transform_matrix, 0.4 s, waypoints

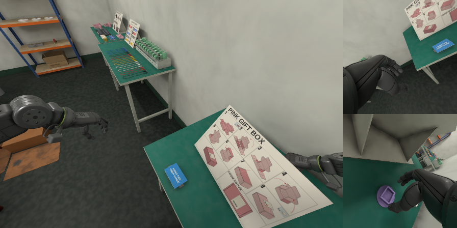R 398 -529 50, 10 -6 -99, 55 83 0, 57, tips 12 5 104, 20 74 105, 6 75 105, -8 34 55, -18 33 50. L 432 273 271, 0 0 -100, -71 70 0, 31, tips 13 -18 104, 17 -61 105, 3 -61 105, -10 -62 102, -23 -63 91. Base. Camera 134 0 681, 70 0 -71, 0 -100 0
right matrix: -0.827 0.552 0.104 0.398 0.549 0.834 -0.063 -0.529 -0.122 0.005 -0.993 0.050; gripper: 0.057; thumb: 0.012 0.005 0.104; index: 0.020 0.074 0.105; middle: 0.006 0.075 0.105; ring: -0.008 0.034 0.055; little: -0.018 0.033 0.050
left matrix: -0.701 -0.713 0.000 0.432 -0.713 0.701 0.003 0.273 -0.002 0.002 -1.000 0.271; gripper: 0.031; thumb: 0.013 -0.018 0.104; index: 0.017 -0.061 0.105; middle: 0.003 -0.061 0.105; ring: -0.010 -0.062 0.102; little: -0.023 -0.063 0.091
base: 0.000 0.000 0.000

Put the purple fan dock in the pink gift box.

right matrix: -0.826 0.554 0.106 0.397 0.550 0.833 -0.067 -0.528 -0.125 0.003 -0.992 0.017; little: -0.018 0.033 0.049
left matrix: -0.701 -0.713 0.000 0.432 -0.713 0.701 0.002 0.273 -0.001 0.002 -1.000 0.271; middle: 0.003 -0.062 0.105; ring: -0.010 -0.061 0.102
